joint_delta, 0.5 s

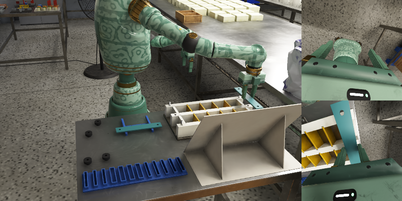R joints 60 54 -43 41 -148 105 -143, 485 -604 919, -1 2 -100, 100 -1 -1, 36. L joints 28 -6 -38 87 63 -139 94, 412 13 836, 0 0 -100, 0 -100 0, 110. Torso joints 377. Base. Camera -263 -1676 1545, 22 86 -47, 97 -24 1

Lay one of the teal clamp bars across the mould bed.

R541476436431543449495465 L500501500499500502499500 B500500500
